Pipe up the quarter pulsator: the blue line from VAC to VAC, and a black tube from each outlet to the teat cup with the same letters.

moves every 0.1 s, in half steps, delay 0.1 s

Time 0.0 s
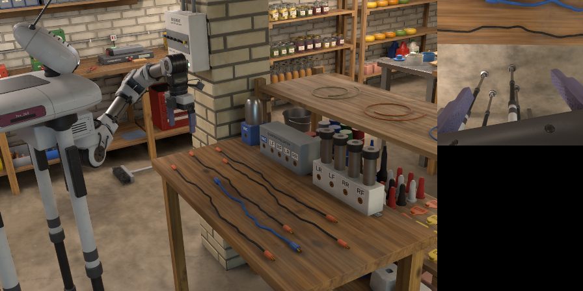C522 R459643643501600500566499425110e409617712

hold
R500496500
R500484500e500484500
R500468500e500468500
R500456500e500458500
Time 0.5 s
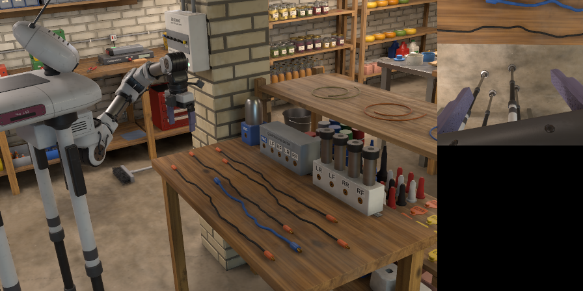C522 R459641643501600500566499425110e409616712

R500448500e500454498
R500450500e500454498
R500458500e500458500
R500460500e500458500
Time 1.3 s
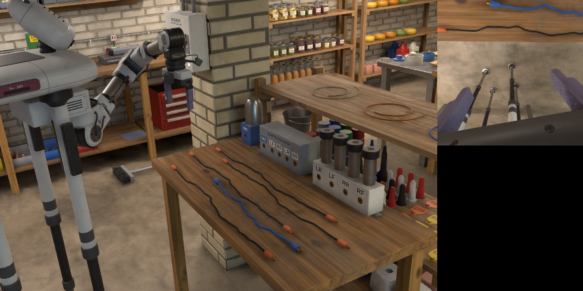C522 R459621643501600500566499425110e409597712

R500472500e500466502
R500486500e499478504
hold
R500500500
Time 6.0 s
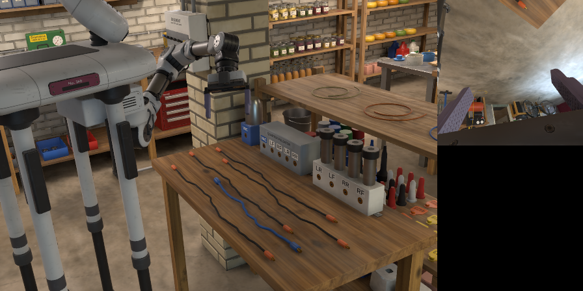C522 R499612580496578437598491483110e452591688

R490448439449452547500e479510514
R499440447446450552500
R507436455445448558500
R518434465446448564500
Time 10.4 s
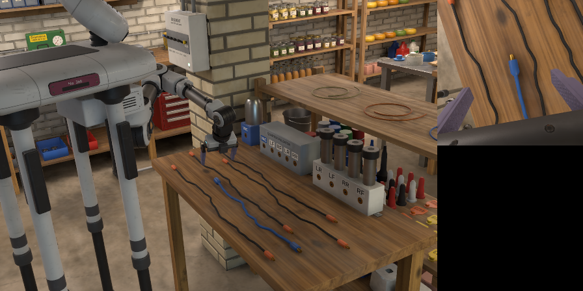C522 R489687665486591540594500533110e433609701

R501530504500500500460
R500548508500500500460e509520504
R501560513500500500460e509528506
R501564515500500500460e509534506
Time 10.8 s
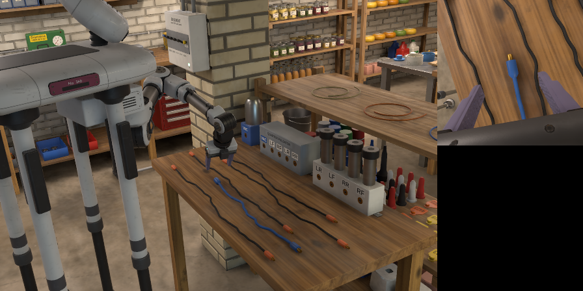C522 R489695667486590540594500534070e434613702

R497566516e505536505
R494564519e499532506
R494554521
R494542519
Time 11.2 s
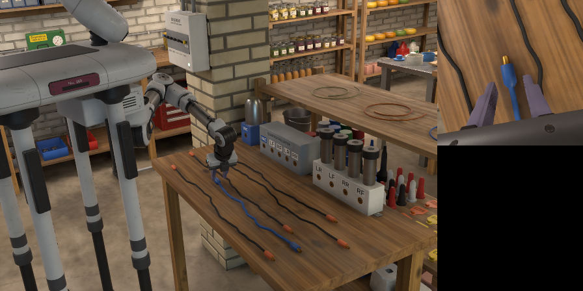C522 R489709671485590540594500534037e435620703

R495530513
R496518507
R498508502
R500506502
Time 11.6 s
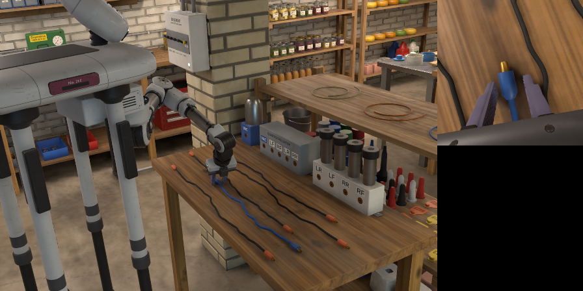C522 R488714673486590540594500534037e434624704

hold
R500504502500500502463
hold
hold
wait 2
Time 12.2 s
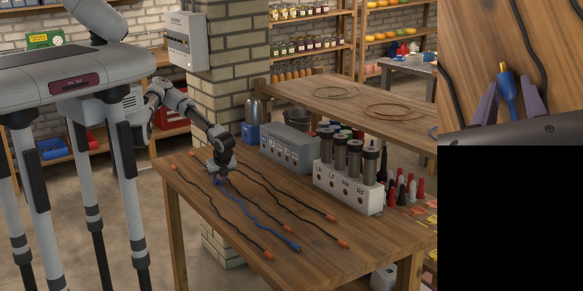C522 R488715674487590541594499533024e434624704

hold
hold
hold
R497492505500504502500
R497474514500508502500
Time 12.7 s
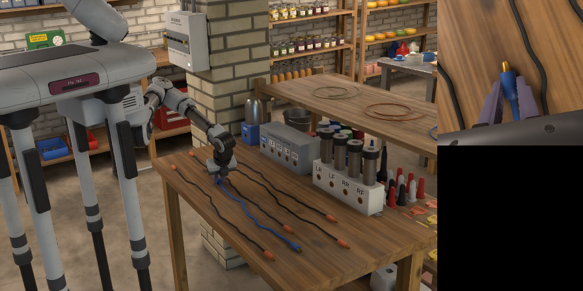C522 R488714674486590541594500533019e434624704

R502446527498516500500e464450495
R502428539498522500500e444434492
R495426552500524500500e429436489
R488438567500524500500e417446487
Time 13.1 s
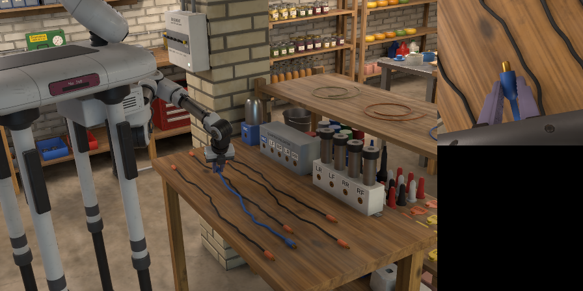C522 R488702681492591542598500520019e426615703

R475464589500522500500e393490492
R463488607498520500500e384518490
R457502618498524500500e388512481
R460506624500530500500e405500474
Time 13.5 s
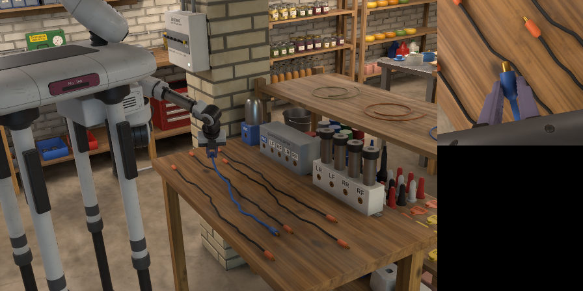C522 R482695702499591542600500504019e404610701

R467508626500540500500e418500473
R479508628498550500500e434506476
R495508630498558500500e456516487
R512508627500564500500e480522498
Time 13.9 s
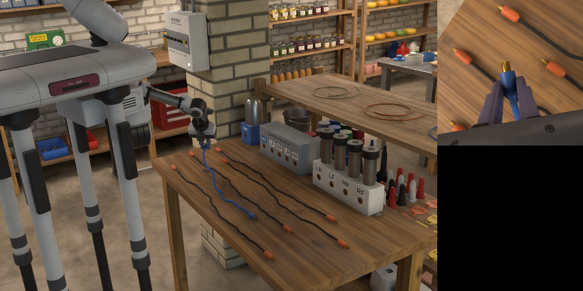C522 R476697730512591540596500472019e386611696

R536508622500566500500e513536515
R560506615500566498500e539548527
R579508600500558498500e564554534
R591512584500550500500e586562536
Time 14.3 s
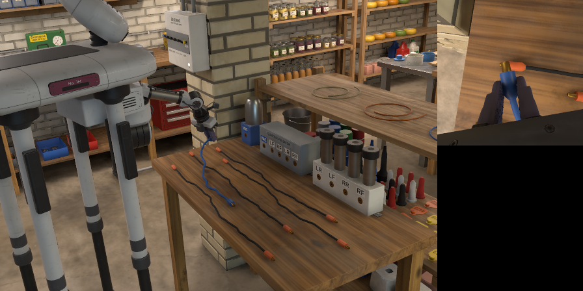C522 R484698756529591531572501431019e387618698

R589522564500542500500e591560531
R578532545500534500500
R558530526500524500500
R536524512500516500500
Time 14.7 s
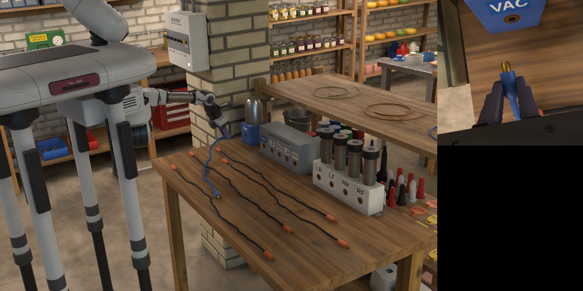C522 R501703769536591522550501413019e405631704

R520514502
hold
hold
hold
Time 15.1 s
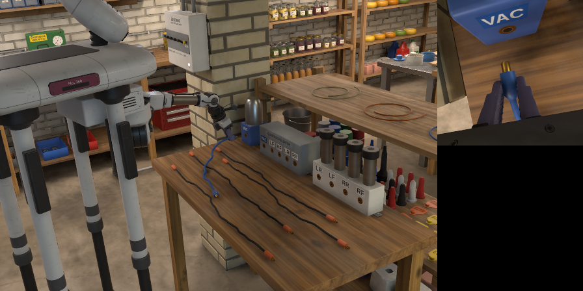C522 R504706770537591520546501411019e411635705

R512498501
R524496501
R536494502
R542494505
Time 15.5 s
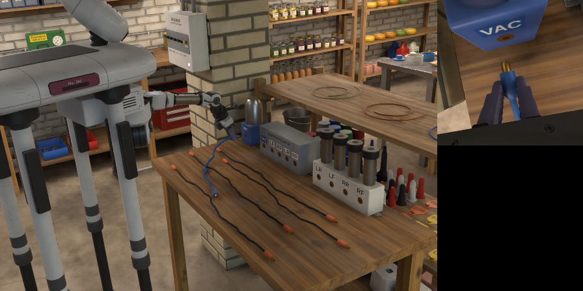C522 R508705770537591520546501411019e413636705

R540496506
R529498508
R518500510e525496499
R513500507
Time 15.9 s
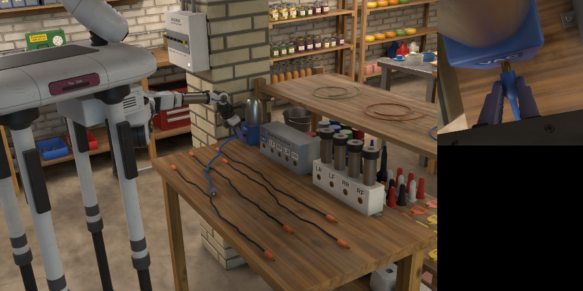C522 R515705772537591520546501411019e421637706

R509496504
hold
R505496503
hold
R507496504
R515498507503500495500
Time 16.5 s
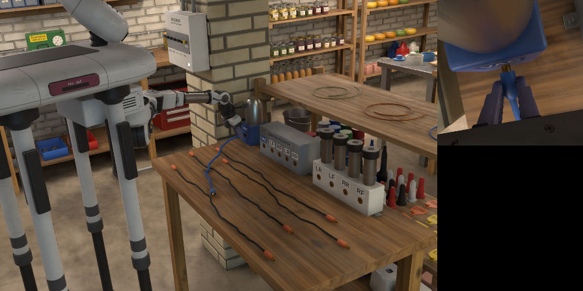C522 R515705772536591519546501411019e424636706

R522498511504500493500
R526498514
R528498514503500495500
R528500514506500493500
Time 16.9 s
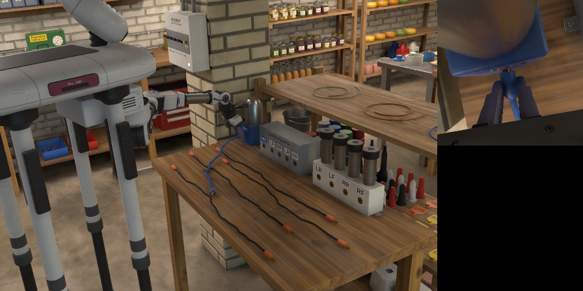C522 R517705773537591519546500411019e426637705

hold
hold
R509496506503500496500
R502496500502500500500
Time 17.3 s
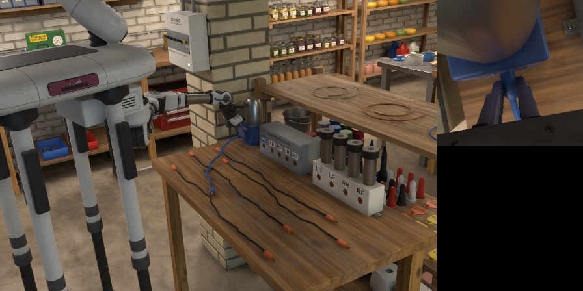C522 R517705773537591519545500411019e426638705

R500494500
R500494498500500500518
hold
hold
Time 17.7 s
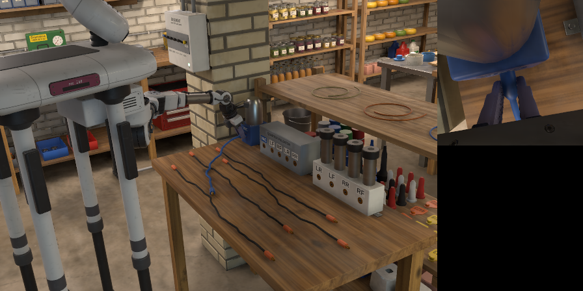C522 R517705773537591520546501411019e426637706

R500496500
hold
hold
hold
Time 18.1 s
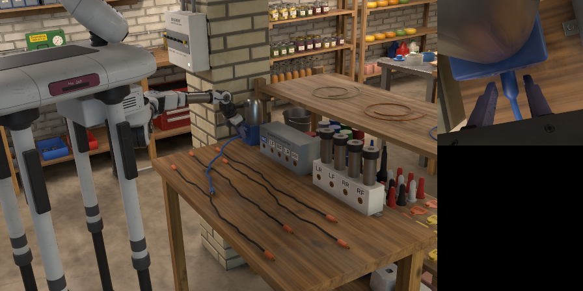C522 R517704773537591520546501411037e426637705

hold
R495488497
R489474494
R472456486500508500500
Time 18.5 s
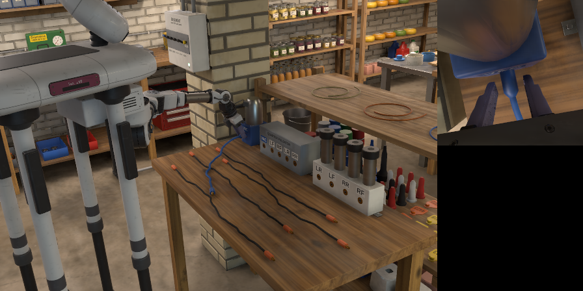C522 R517703773537591520546501411037e425637706

R454444474500518500500e435466499
R437444458498534500500e417466495
R427456438498550500500e408480491
R436474413498558500500
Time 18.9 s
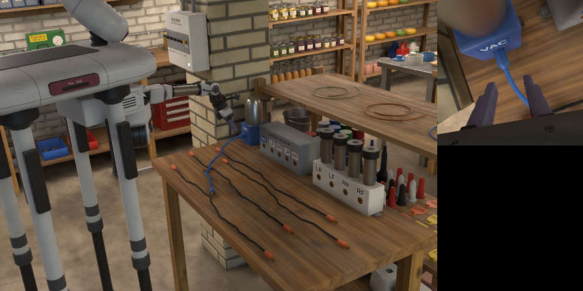C522 R506691766540591513528501404037e412630705

R454492390498562500500
R467504373498564500500e436514484
R475508366496564501500e450512485
R478510363496562501500e458514487
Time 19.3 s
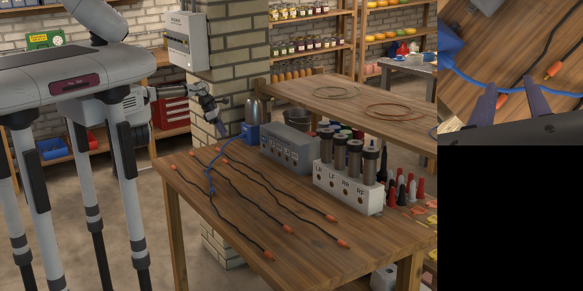C522 R496690742542591494483501401037e394631702

R480510363498562500500e464514488
R480510363498564500500e471512490
R478510363496564501500e481512494
R477508364496562499500e489508496
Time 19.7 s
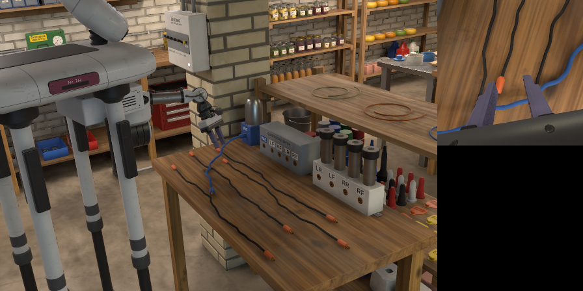C522 R491692713534591476441501419037e386633699

R477508364498562500500
R477508364498562502500
R479508367498562502500e515508507
R480510371498560500500e527508510
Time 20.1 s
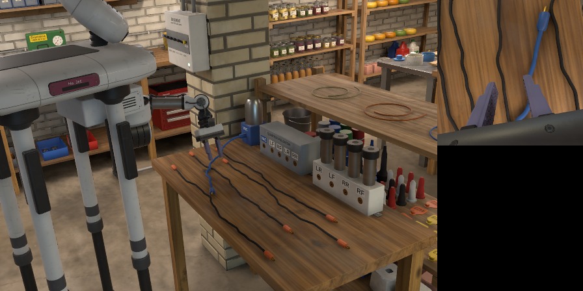C522 R486693684519591464411500453037e384635698

R480508379498556500500e530504512
R484506409498542500500
R490504443498528502500
R496500473
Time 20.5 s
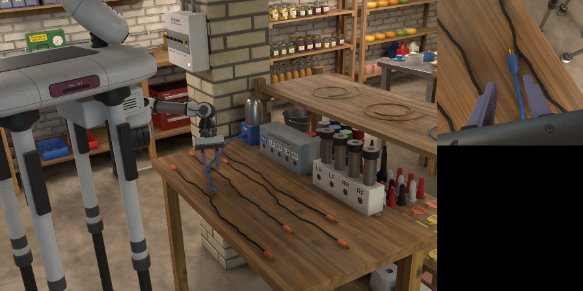C522 R483695661505591459401500488037e390636700

hold
R500500500500500500500
hold
R500502500500500500494
R500510498
R500524498
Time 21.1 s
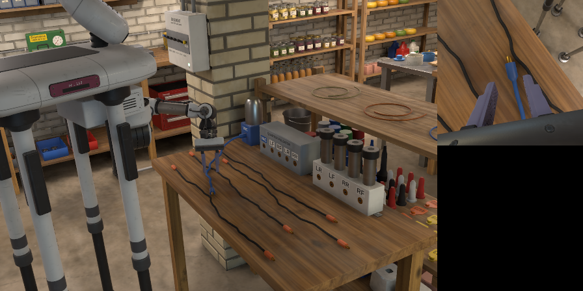C522 R482695659503591458400500491037e391637701

R503542496
R504556493500498500500
R502560490e502526500
R500554490e502520500
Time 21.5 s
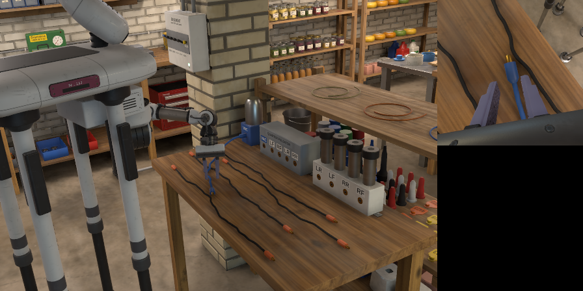C522 R483704658503591458400500491031e392642701

R502540490
R502528490
R502518492
R499512494
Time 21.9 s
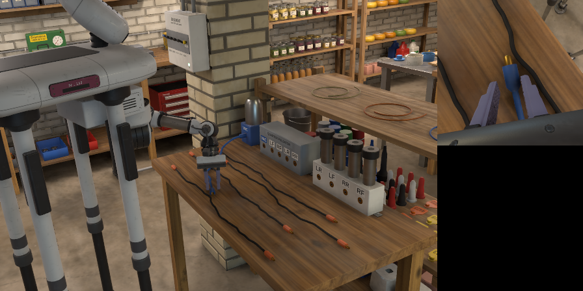C522 R483713656504591458400500490031e394646701

hold
hold
R498504498500500500469
hold
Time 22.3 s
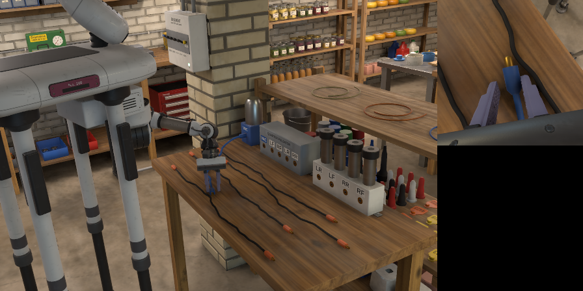C522 R483714655504591459400500490031e394647701

hold
hold
hold
hold
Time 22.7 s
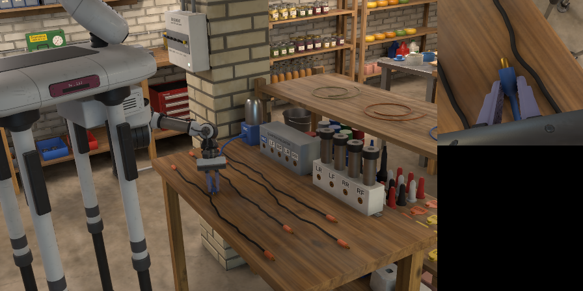C522 R483714655505591459400501490020e393647701

R498504500
hold
hold
R499492506500500502500
R499476514
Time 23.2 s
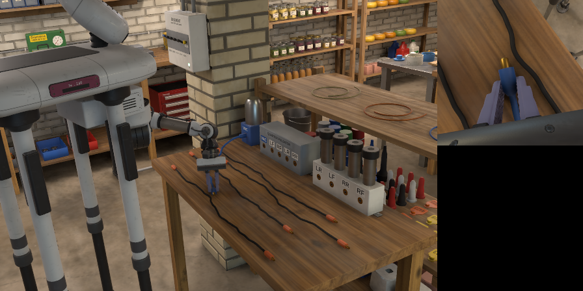C522 R483714655504591459400500490019e393647701

R502448527
R504430538500498500500e494460501
R508428549500492500500e490456500
R514438558500482500500
